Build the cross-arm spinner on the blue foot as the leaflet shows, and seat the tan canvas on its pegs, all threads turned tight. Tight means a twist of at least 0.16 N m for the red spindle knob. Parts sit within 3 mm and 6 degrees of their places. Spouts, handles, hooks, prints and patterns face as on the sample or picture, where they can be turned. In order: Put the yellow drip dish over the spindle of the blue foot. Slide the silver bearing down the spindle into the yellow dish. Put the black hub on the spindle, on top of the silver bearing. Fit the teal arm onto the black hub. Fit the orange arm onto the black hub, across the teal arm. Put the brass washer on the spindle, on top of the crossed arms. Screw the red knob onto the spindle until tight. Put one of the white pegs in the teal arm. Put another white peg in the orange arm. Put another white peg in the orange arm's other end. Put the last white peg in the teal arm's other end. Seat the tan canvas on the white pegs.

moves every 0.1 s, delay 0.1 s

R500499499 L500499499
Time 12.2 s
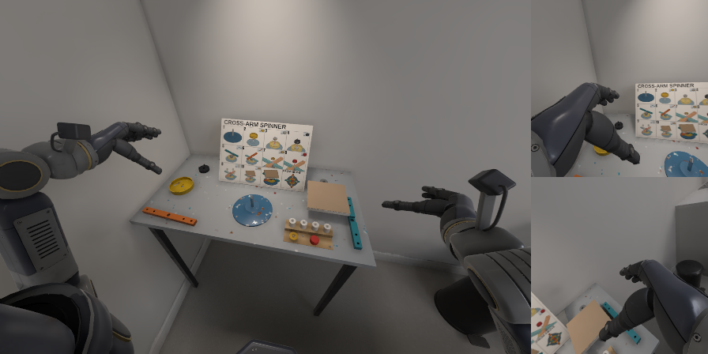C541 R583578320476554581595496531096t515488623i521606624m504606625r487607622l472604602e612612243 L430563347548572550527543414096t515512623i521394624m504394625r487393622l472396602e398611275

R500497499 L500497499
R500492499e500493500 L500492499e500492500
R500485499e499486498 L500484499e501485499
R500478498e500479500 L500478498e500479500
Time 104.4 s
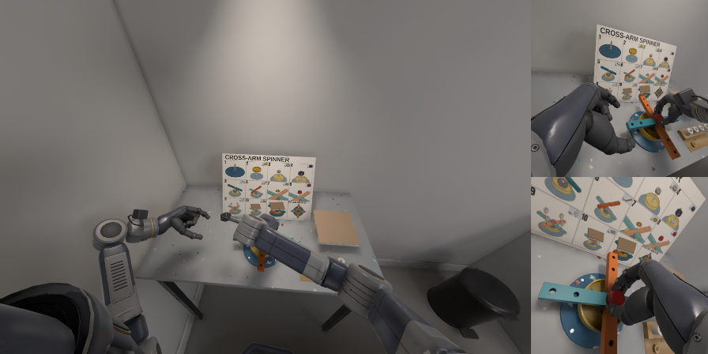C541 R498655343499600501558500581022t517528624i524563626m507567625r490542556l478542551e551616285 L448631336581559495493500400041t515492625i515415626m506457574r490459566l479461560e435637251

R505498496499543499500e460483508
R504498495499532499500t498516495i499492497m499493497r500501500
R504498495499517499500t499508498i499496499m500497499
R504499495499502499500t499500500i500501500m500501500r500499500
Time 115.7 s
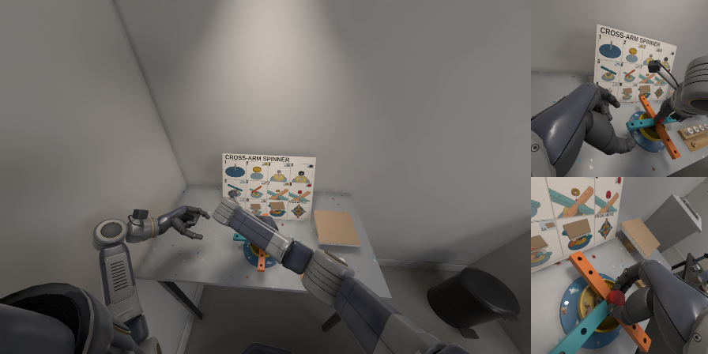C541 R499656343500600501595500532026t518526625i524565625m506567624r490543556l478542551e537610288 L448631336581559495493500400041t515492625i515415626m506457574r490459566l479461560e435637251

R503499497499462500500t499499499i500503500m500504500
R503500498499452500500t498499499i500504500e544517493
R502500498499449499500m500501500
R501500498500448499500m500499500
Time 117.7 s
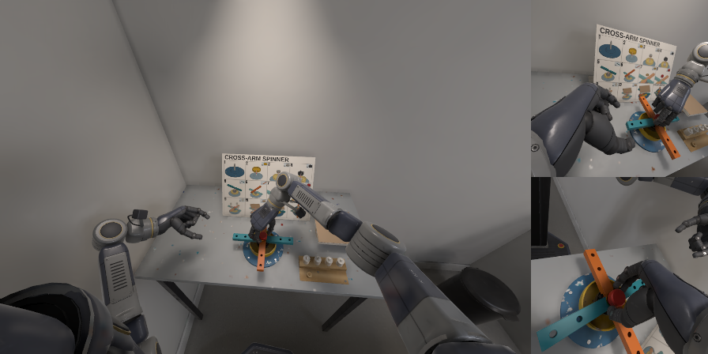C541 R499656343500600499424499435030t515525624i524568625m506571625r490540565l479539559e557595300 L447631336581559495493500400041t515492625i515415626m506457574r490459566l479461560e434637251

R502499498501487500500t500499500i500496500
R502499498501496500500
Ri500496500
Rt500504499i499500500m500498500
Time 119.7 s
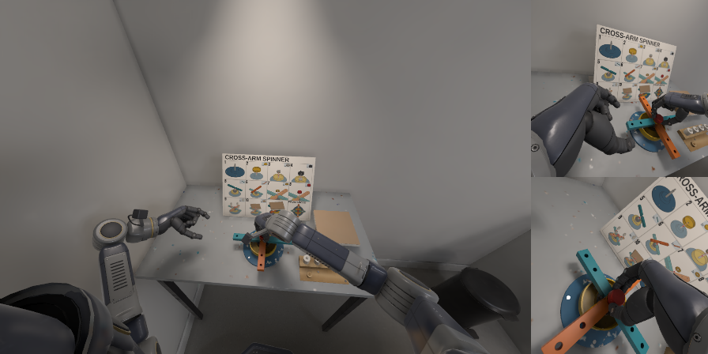C541 R498656342499600500476500597024t516528624i524566625m506568625r490542556l478541551e575618281 L447631336581559495493500400041t515492625i515415626m506457574r490459566l479461560e435637252

R504499500500547499500e464500511
R505499500500541499500e466497511
R505499499500530498500t499513497i499492498m500495498r500501499l500501500
R505499499500515498500t499506499i499496499m500498499r500501500
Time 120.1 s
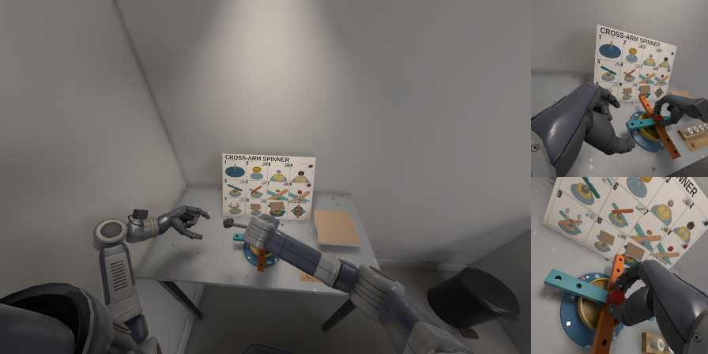C541 R498656343498600500529500596024t517528624i524566625m506568625r490542556l478541551e564618283 L447631336581559495493500400041t515492625i515415626m506457574r490459566l479461560e435637252

R505499499500501499500t499500500i500501500m500501500r500499500l500499500
R505499499499482499500t500499500i500502500m500502500r500499500l500499500
R504500498499463499500t500498499i500503500m500504500e532501493
R503500498500454499500i500503500m500502500e538499492
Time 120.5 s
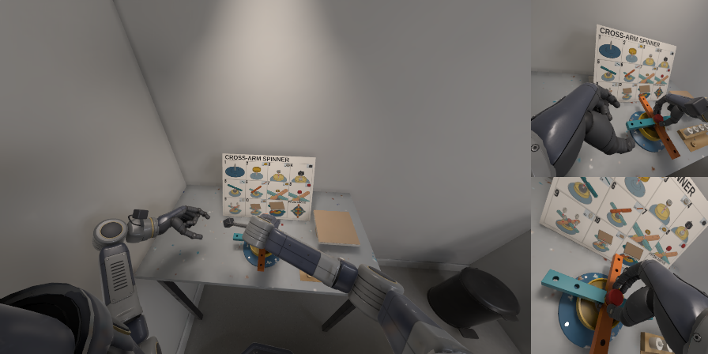C541 R499656343499600500509500600030t517525624i524569625m506570625r490541556l478541551e568618282 L447631336581559495493500400041t515492625i515415626m506457574r490459566l479461560e435637252

R501500498500451499500
R500500498499451499500
R500500499499452500500e527482504
R501500499500453501500
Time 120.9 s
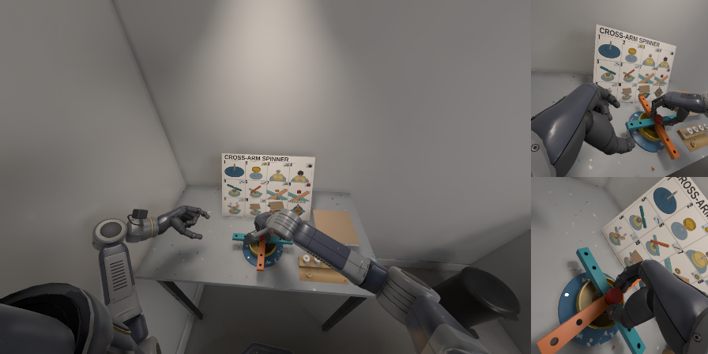C541 R499656343500600500440501580032t517524623i524571625m506571625r490541556l478541551e581614281 L447631336581559495493500400041t515492625i515415626m506457574r490459566l479461560e434637252

R501500499500456501500i499499500
R501500499500457500500
R501499499500457500500i500499500
R500499499499456500500
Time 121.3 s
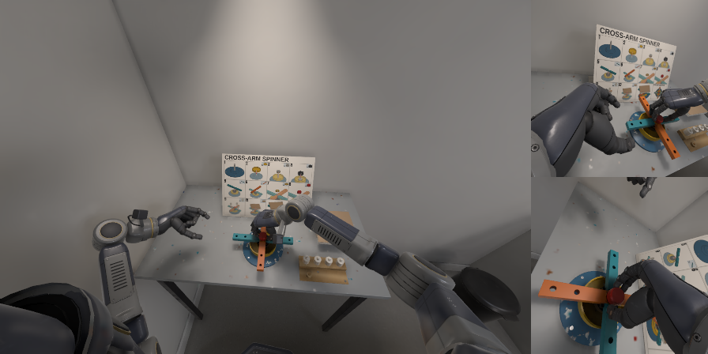C541 R499656343501600500404501527032t517524623i523571626m506571625r490541556l478541551e582606287 L447631336581559495493500400041t515492625i515415626m506457574r490459566l479461560e434637252

R500499499500454500500
R500499498500452501500
R501499498500451501500
R500499498500455501500t498502501i500495500m500496500r500499510l501498508
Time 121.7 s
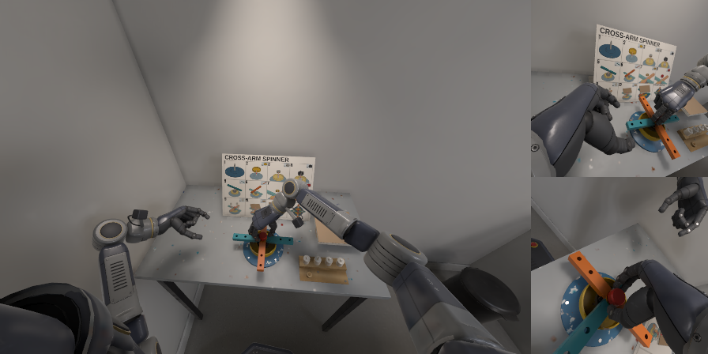C541 R499656343500600500410500457031t517524623i524570625m506571625r490541556l478541551e567599297 L447631336580559495493500400041t515492625i515415626m506457574r490459566l479461560e434637252

R500499499500465500500
R501499499500477500500t498502501i500495500m500496501
R502499499501489500500t499500500i500499500m500501500
Rt500507498i499497499m500498499r500500499
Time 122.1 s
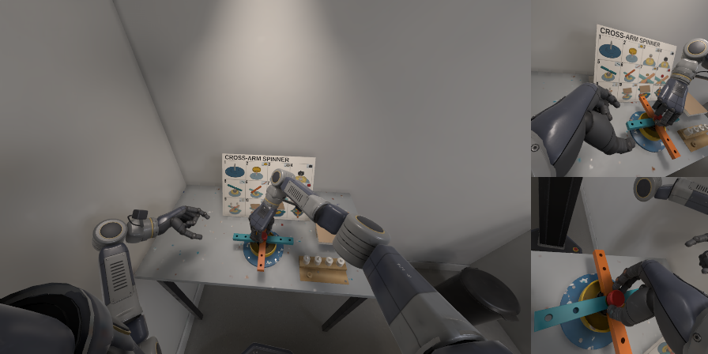C541 R499656343500600500432499427027t516525625i524566626m506568626r490540566l478539559e553592301 L447631336581559495493500400041t515492625i515415626m506457574r490459566l479461560e435637252

Rt500514496i499494498m500495497r500500497l501501498
Rt501517495i499492497m500492497
R501499499500502499500t501520494i499489497m500490496r500500497l501501497
R501499499500509499500t502525491i498487496m500487495r500500497
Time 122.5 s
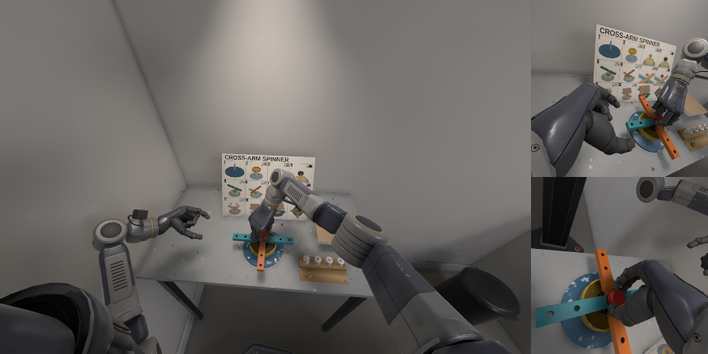C541 R499656343500600500431500427023t516528624i524565625m506568624r490540563l479540557e553592301 L447631336581559495493500400041t515492625i515415626m506457574r490459566l479461560e434637252

R501499499500519500500t502526491i498487496l500500498e528509495
R502499499501533500500t502527490i498487496m499486495r500500497l500500498
R502499499501544500500l500500498
R502499499500549500500r500501497l500501498e548522476
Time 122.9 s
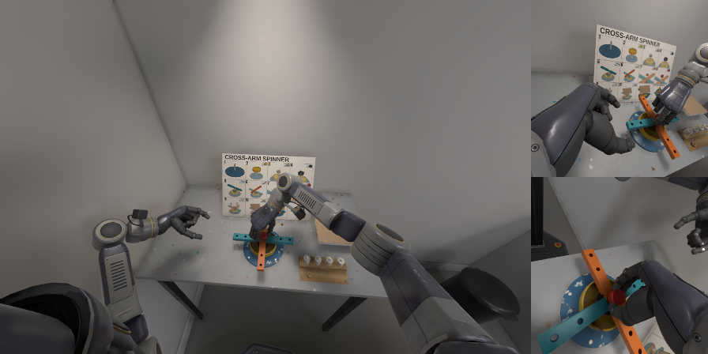C541 R499656342501600500406501465022t516529624i524564625m506568624r490540560l479540554e570600296 L447631336581559495493500400041t515492625i515415626m506457574r490459566l479461560e434637252

R502499500500550500500
R501499499500548500500t502525491i497486496m499485495r500501498l500501498e528519475
R502499500501546500500e517522476
R503499500501545500500
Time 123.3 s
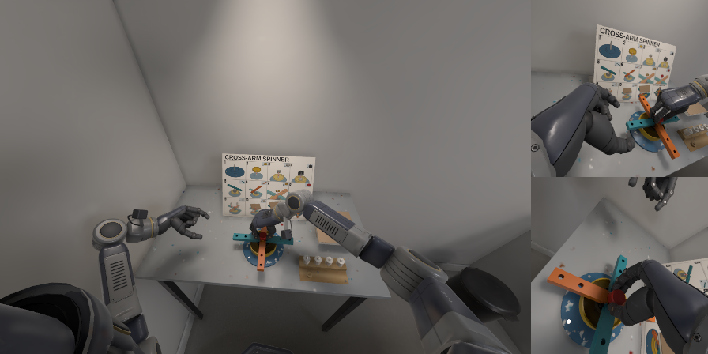C541 R498656342500600499407500536022t517529624i524564625m506568625r490541557l478541552e583609285 L447631336581559495493500400041t515492625i515415626m506457574r490459566l479461560e434637252

R503499500501545500500i498485495r500501499l500501499
R503499501500545499500
R503499500500547499500
R504499500500549499500
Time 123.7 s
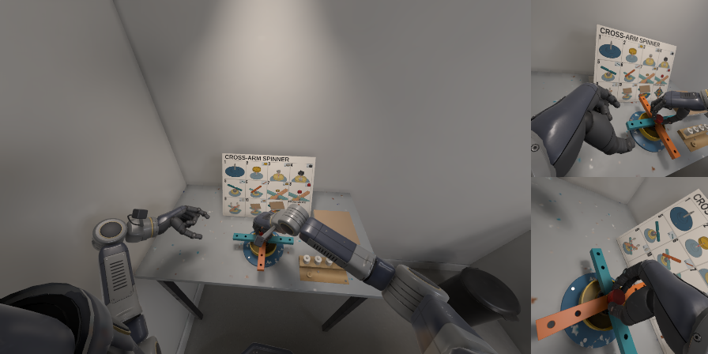C541 R498656342499600499450500587022t518530624i524565625m506568625r490542556l478542551e579616280 L447631336581559495493500400041t515492625i515415626m506457574r490459566l479461560e434637252

R504499500500551499500t499525490r499501499
R504499500500552498500e461502510
R505499500500552498500e458495515
R505499499500546499500e460493513
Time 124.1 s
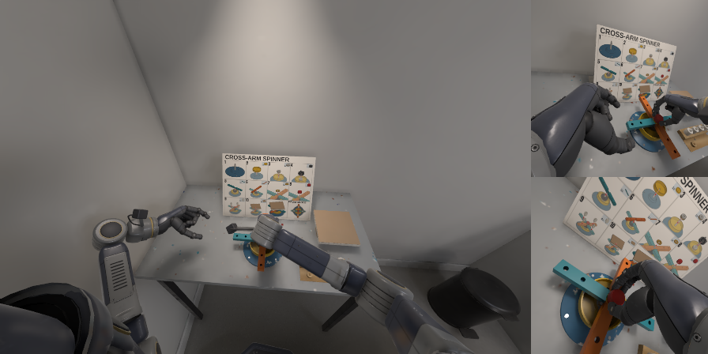C541 R498656343499600500524500597022t518529624i524564625m506567625r490543556l478542551e563618283 L447631336581559495493500400041t515492625i515415626m506457574r490459566l479461560e435637252

R505499498500536499500e468493510
R505498498500522499500t499515496i498492498m500492498
R505498497499506499500t500502500i500499500m500499500
R505499497499487499500t500499500i500502500m500502500
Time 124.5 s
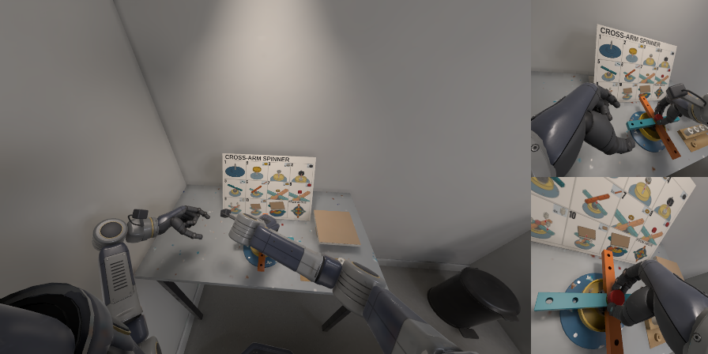C541 R499656343499600501554500584024t519527624i524565626m506567625r490543556l478542551e555617285 L448631336581559495493500400041t515492625i515415626m506457574r490459566l479461560e435637251

R505500498499466499500t499499500i500503500m500503500
R504500498500453499500t499498500i500503500m500504500e542505488
R502499498500448500500t498496500i500505500m500504500r500499502l500499501e543501488
R500500498500447500500t497497499i499505499m500502500r500498504l501498503
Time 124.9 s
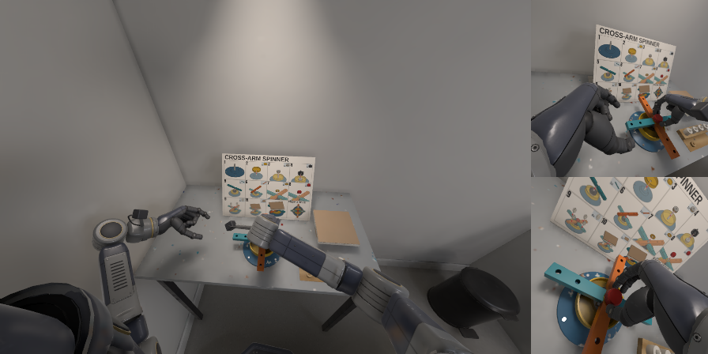C541 R499656343500600500495500600032t518524625i525570626m506571625r490543556l478542551e570619281 L447631336580559495493500400041t515492625i515415626m506457574r490459566l479461560e434637252

R500500499500448500500t497498500r500499503l501498506e535491497
R500500499500449500500r500499506l500499504
R501500499500453500500i500499500l500500502
R501500499500456501500r500500504l500500502
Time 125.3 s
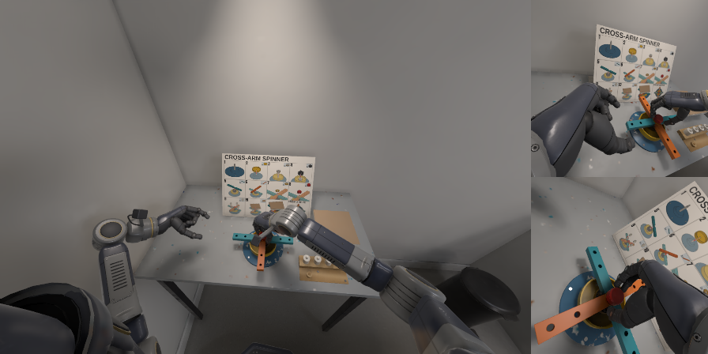C541 R499656342501600499428501569036t516522625i524573625m506572625r490541563l478540556e582613282 L447631336581559495493500400041t515492625i515415626m506457574r490459566l479461560e434637252

R501499499500456501500r500500502
R501499499500456501500r500500502
R501499499500455500500l501500501
R500499499500453500500l501500501
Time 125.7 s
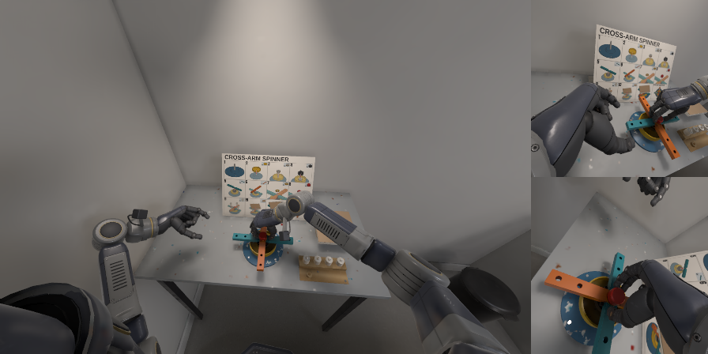C541 R499656343501600500400501509035t516522625i524572625m506572625r490541565l478540558e579606289 L447631336580559495493500400041t515492625i515415626m506457574r490459566l479461560e434637252

R500499499500451501500m501500500
R500499499500450501500r500499501l500499501
R500499499500455501500t499506500i500496500e449471522
R500499498500466500500
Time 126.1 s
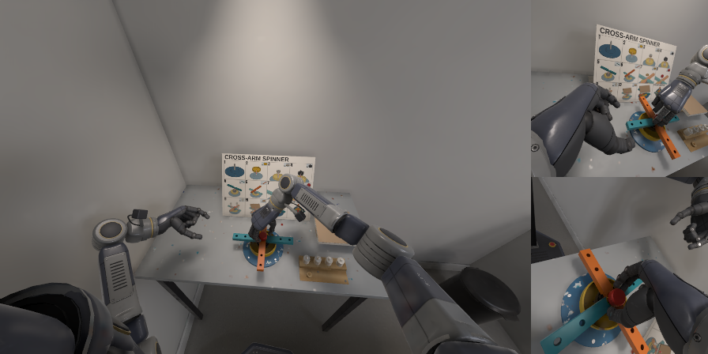C541 R499656342500600499419499441034t515523625i524571625m507572625r490540566l478539559e560596299 L447631336580559495493500400041t515492625i515415626m506457574r490459566l479461560e434637252

R501499499501478500500t500505500i500496500
R502499499501490500500t500501500i500496500
R502499499i500496500l501500500
Rt500504499i499500500m500499500
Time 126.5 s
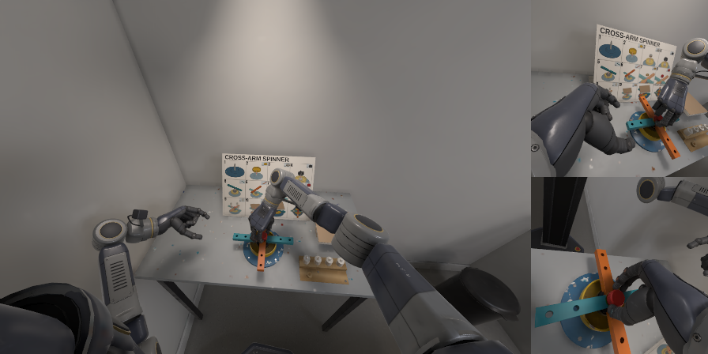C541 R499656343500600500433500426029t515526625i524567625m507572625r490540566l478539559e553592301 L447631336581559495493500400041t515492625i515415626m506457574r490459566l479461560e435637252

Rt500512497i499497499m499495499r500501498l501501498
R501500499500504500500t501515496i499495498m499493498r500500497l501500497
R500500498500511500500i499494498r500500497l501500497
R501500498500522500500t501516496i499492498m500493498r500500497l501500497
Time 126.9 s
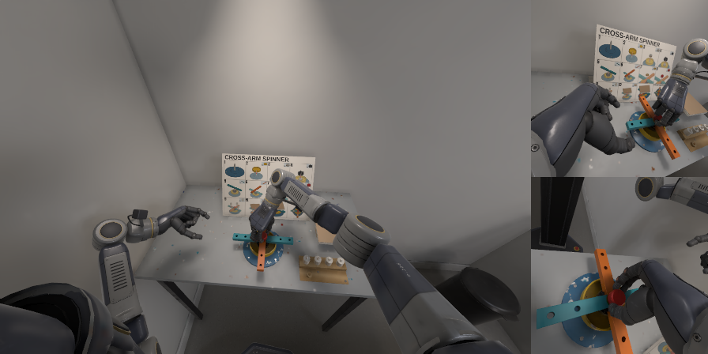C541 R499656343500600500427500432024t516529624i524566625m506570625r490540564l479539557e556593301 L447631336581559495493500400041t515492625i515415626m506457574r490459566l479461560e434637252

R501500499500535500500t501519494i499491498m500492498r500500497e544519487
R501499499500542500500t502520494i499490498r500500497l500500498
R501499499500540500500t502521493i498489497m500490497r500500497l500500498
R500499499500536500500t502522492i498488496m500489496l500500498
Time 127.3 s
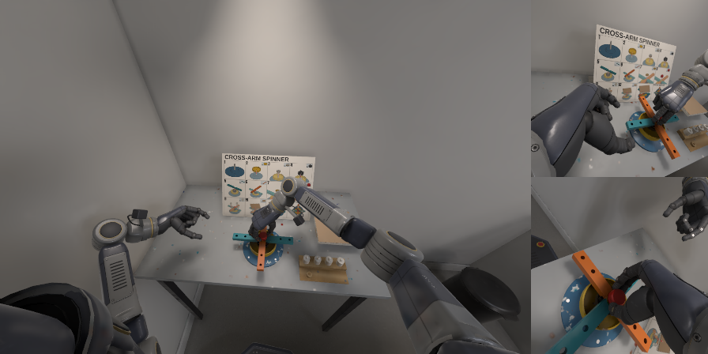C541 R499656343500600499402500481023t516530624i524566625m506570625r490540560l479539554e574602294 L447631336581559495493500400041t515492625i515415626m506457574r490459566l479461560e434637252

R500499500500534500500t501519494i498489497m500490497r500501497l500501498
R501499500501533500500t501518494i498490497m500491497e520509485
R501499500501533500500t501521493i498489497m499490497l500501499
R502499500500534500500t501524491i498487496m499489496r500501499l500501499
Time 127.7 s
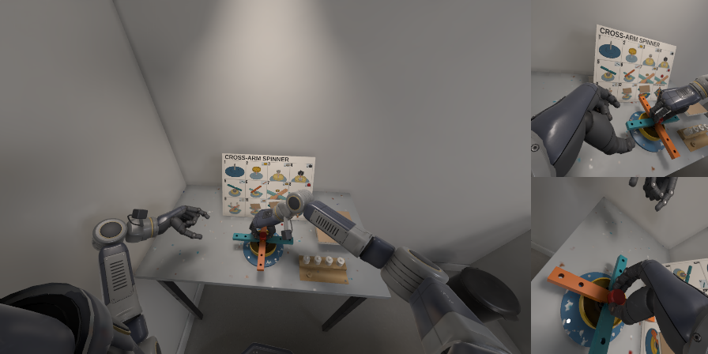C541 R499656342500600500405500531023t516530624i524566625m506570625r490541557l478540552e583607287 L447631336581559495493500400041t515492625i515415626m506457574r490459566l479461560e434637252

R502499501500534500500t502527490i498486496m499487496l500501499
R502499501500534500500m500487495r500501499
R503499501500534500500r499501499
R503499501500534499500r499501499e490510496
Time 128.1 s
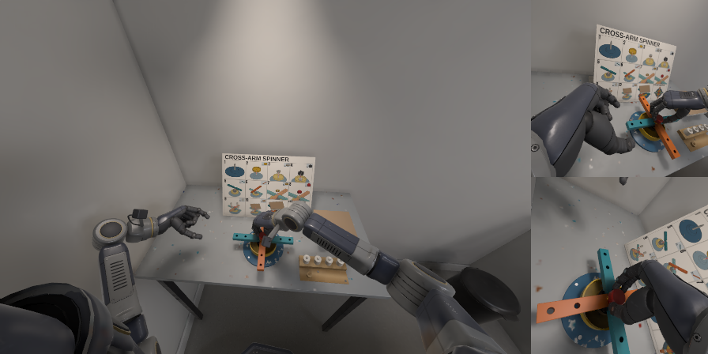C541 R498656342499600500432499574023t516530624i524566625m506569625r490542556l478541551e583613282 L447631336581559495493500400041t515492625i515415626m506457574r490459566l479461560e434637252

R503499501500534499500
R503499501500534499500
R504499501500534499500
R504499501500534498500e476503506
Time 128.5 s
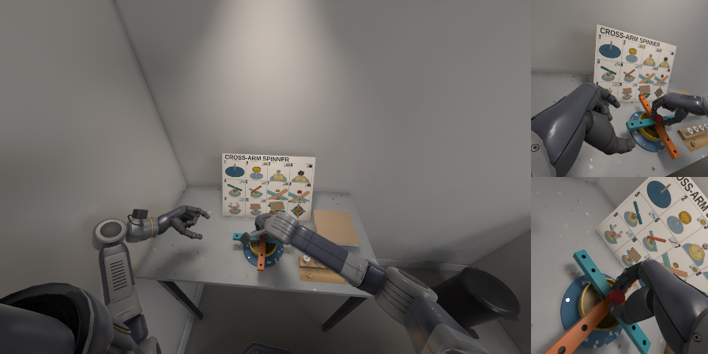C541 R498656342498600500477499597023t517530624i524566625m506569625r490542556l478541551e575617281 L447631336581559495493500400041t515492625i515415626m506457574r490459566l479461560e434637252

R504499500500534498500e474499510
R505499500499534499500e472498510
R506499501499535499500e470497510
R506499500500532498500e471495509
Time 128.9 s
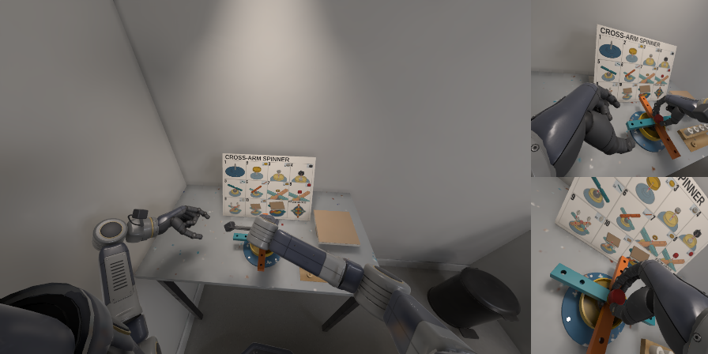C541 R498656342498600500526500597023t512530624i525565625m507569625r490542556l478541551e564617284 L447631336581559495493500400041t515492625i515415626m506457574r490459566l479461560e435637252

R507499499500524498500
R507499499499517498500t509527489r500501500
R507499499499514498500
R502499499500498500500
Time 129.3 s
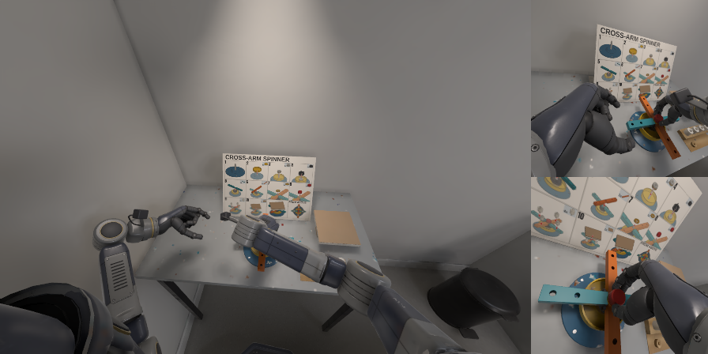C541 R498656343499600501551500586022t509530624i525565625m507569625r490543556l478541551e556616286 L448631336581559495493500400041t515492625i515415626m506457574r490459566l479461560e435637252

Rt512528489i497486495
R502499498500498500500
R502499499
hold
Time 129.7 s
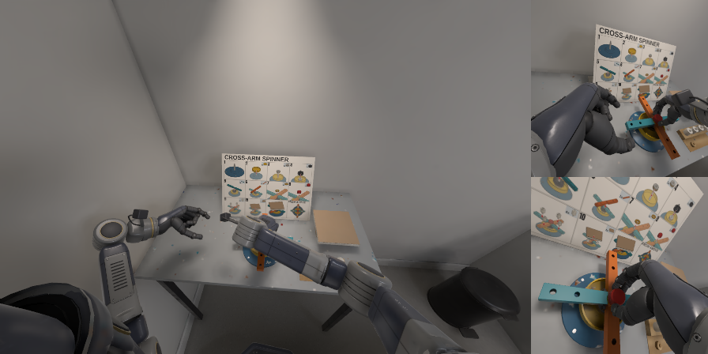C541 R497656343497600502545500589022t511530624i525566625m506569625r490543556l478541551e557617285 L447631336581559495493500400041t515492625i515415626m506457574r490459566l479461560e434637252

R502499499500502499500t512528490i496485495
R502499499500511499500
R502499499499522500500
R502499499500526500500t513528489
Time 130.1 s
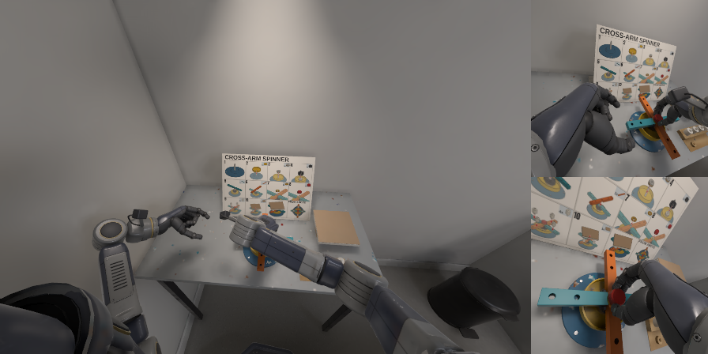C541 R497656343498600502559500581021t513530624i524564625m507569625r490543556l478541551e553616286 L447631336581559495493500400041t515492625i515415626m506457574r490459566l479461560e434637252

R503499497500524499500
R504498496499515499500
R504498496499507499500
hold
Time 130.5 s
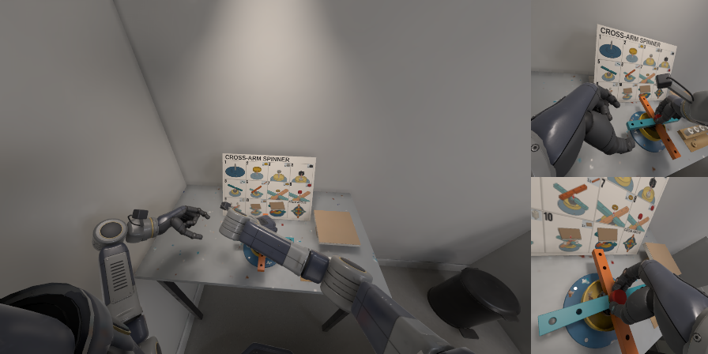C541 R497656343499600502575500566020t515531624i524563625m507570625r490543556l478541551e547614286 L448631336581559495493500400041t515492625i515415626m506457574r490459566l479461560e435637251

hold
R504498495499507500500e495495504
R504498495499514500500
R504498496499516499500
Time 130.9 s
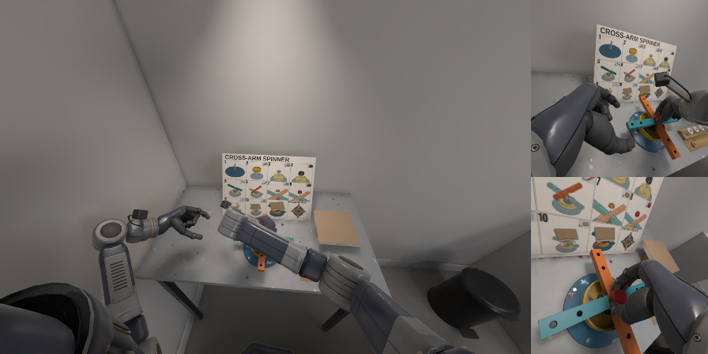C541 R497656343498600503580500559020t514531624i524563625m507570625r490543556l478541551e545613287 L448631336581559495493500400041t515492625i515415626m506457574r490459566l479461560e435637251

R504498495499514499500t510525490i497488496m498485495
R505498494499509499500
hold
hold
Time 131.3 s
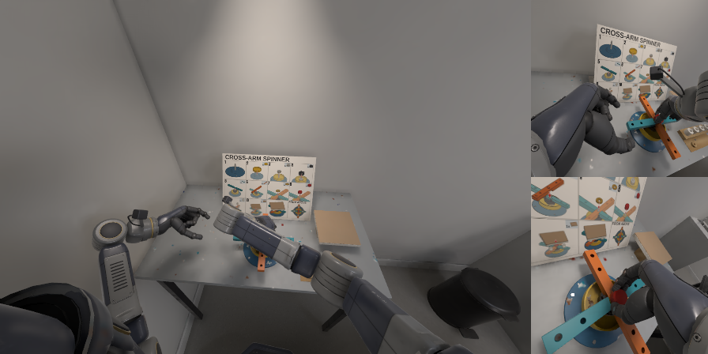C541 R497656343499600503587500550020t513531624i524562624m507571625r490543556l478541551e542611287 L448631336581559495493500400041t515492625i515415626m506457574r490459566l479461560e435637251

Rt507513496i499495498m499492497
Rt499500500i500501500m500499500
R505498494t500499500i500502500m500501500
Rt500498500i499502500m500503500
Rt500498500i499502500m500504500
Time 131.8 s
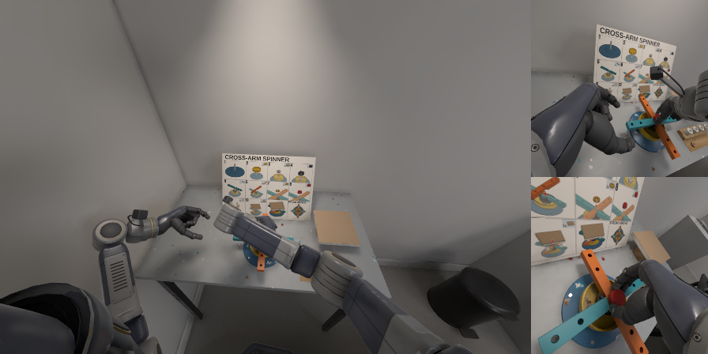C541 R498656343499600502587499549027t514527624i525566625m507572625r490543556l478541551e541611288 L447631336581559495493500400041t515492625i515415626m506457574r490459566l479461560e435637251

Rt500491499i499507500m500508500r500499502l500499501
R501498497t501491499i499508500m500504500r500500504l501497503
R501491497500500500500t501493500i499507500m499500500r500499504l501498505
R503481497501499501500t501498500i500502500m500496500r500497504
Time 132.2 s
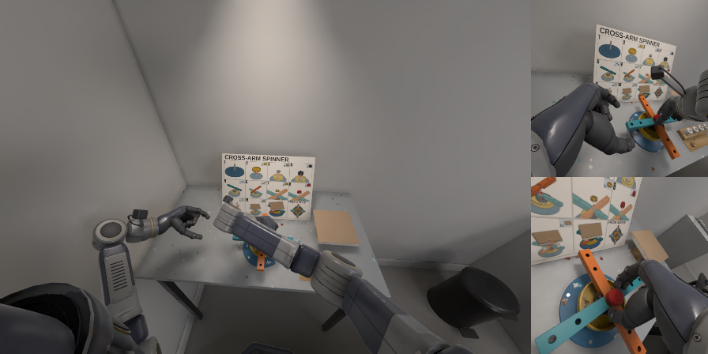C541 R498654342500600502588499548043t514518624i524575625m507578625r490542560l479539554e541611289 L447631336581559495493500400041t515492625i515415626m506457574r490459566l479461560e435637252

R515473496503494503500m500497500r500498504l500500502
R529470492506489504500t501501500r500499505l500500502
R533472490507488505500r500501503e546513492
R531475491507489505500r500500502l501500502e541509490
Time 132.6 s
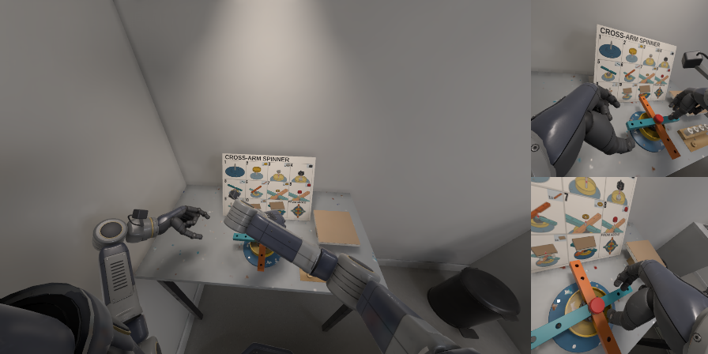C541 R507642340493599510580500559041t515519624i524575625m507575625r490540565l478539557e556615287 L447631336581559495493500400041t515492625i515415626m506457574r490459566l479461560e434637252

R523481493505491504500r500500501
R514488495503494502500l500500502
R507494498
R502498499500499500500l500500501
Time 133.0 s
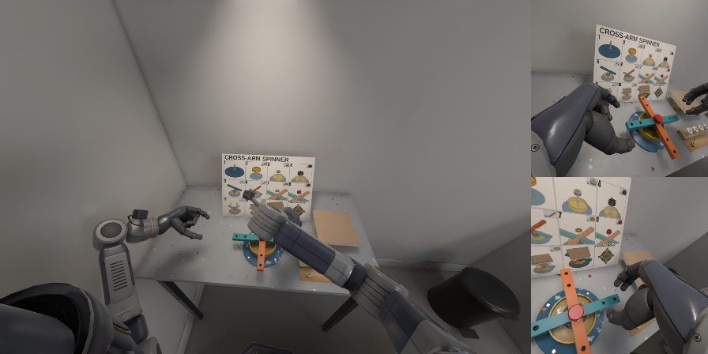C541 R514636339488598514574500567041t515519624i524575625m507575625r490540566l478539559e565618284 L447631336581559495493500400041t515492625i515415626m506457574r490459566l479461560e434637252

hold
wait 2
Rt500497501i499504501m499497499
Rt500489502i497514502m499484489
Rt500478501i495521501m499471470
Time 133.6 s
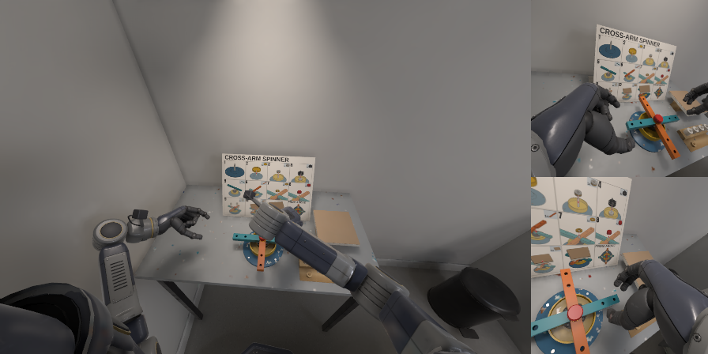C541 R514636339488598514574500567042t515518624i524576626m506574625r490540566l478539559e565618283 L447631336581559495493500400041t515492625i515415626m506457574r490459566l479461560e434637252

Rt500475498i494524497m500475459
Rt500481497i494517496m501487465
Rm501497484
Ri498503499m501499493
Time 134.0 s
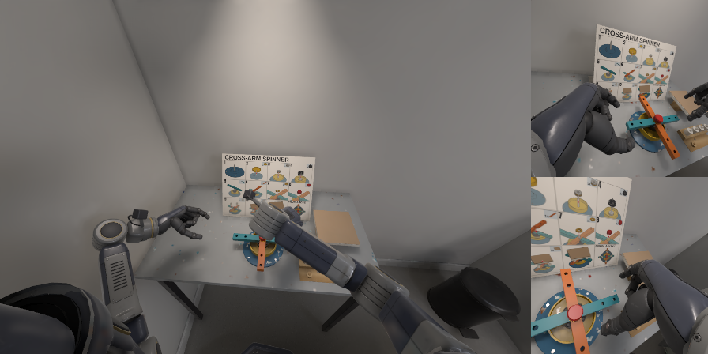C541 R514636339488598514574500567069t515490624i516604624m506544580r490540566l478539559e565617283 L447631336581559495493500400041t515492625i515415626m506457574r490459566l479461560e434637252

Rm500500496
hold
R503500498501499501500t500510501i500488502
R509502497502497502500t500516502i500482502
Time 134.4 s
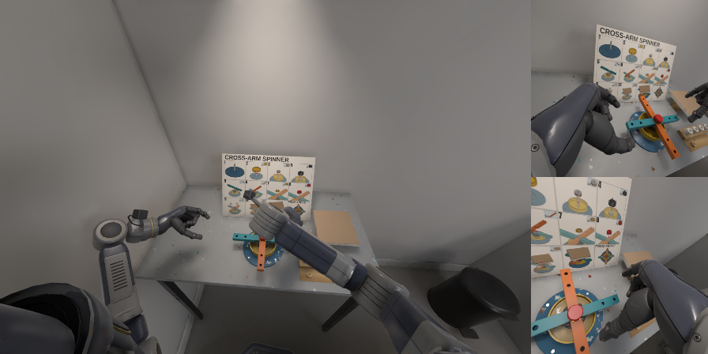C541 R514636339488598514574500567071t515488623i515605624m506543575r490540566l478539559e566618283 L447631336581559495493500400041t515492625i515415626m506457574r490459566l479461560e434637252

R517505495503494503500t500515501i500484501
R527508493505490505500t500512500i500488500
R534510492506488507500t500511500i500488500e537522451
R537511490506486508500t500512500i500488500e528526435
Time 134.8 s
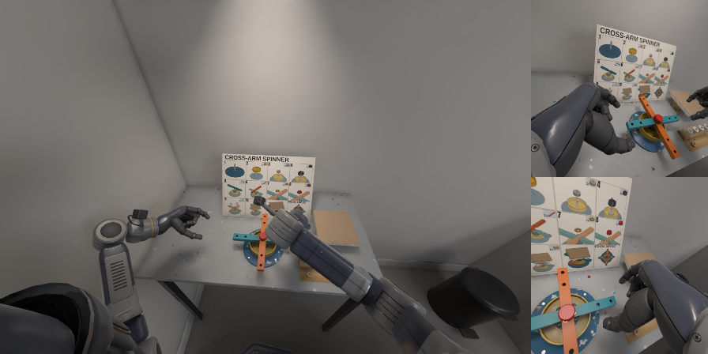C541 R523639337480596517566500576042t515507625i515584625m506543574r490540566l478539559e578625268 L447631336581559495493500400041t515492625i515415626m506457574r490459566l479461560e435637252

R537512489506485509500t500511500i500488500e505531420
R537512490505486509500t500509500i500495500e476531417
R538511492505486509500t500509500i500495500e452524429
R538511493505486509500t500503499i500493499m500500499e446514451
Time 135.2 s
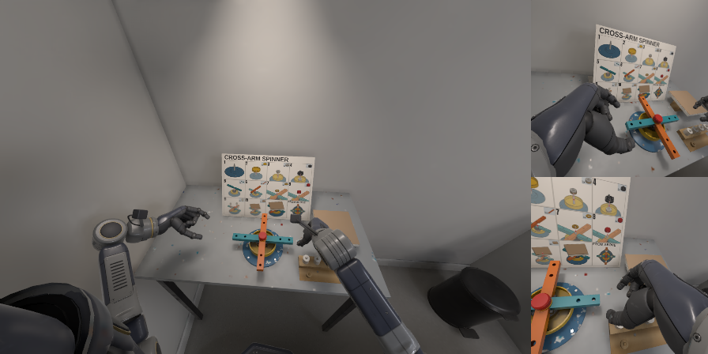C541 R537644333462591518547502588023t515520625i515572626m506543574r490540566l478539559e570638235 L447631336580559495493500400041t515492625i515415626m506457574r490459566l479461560e434637252

R539512493505486509500i499499500m500501500e460505475
R539513493504486509500t500505499i500495499m500501500e485501491
R539512492504485510500t501515497i502487497m500500498r500500498l501501498e509499499
R538512491503485510500t500501500i500500501m500500501r500500501l501500500
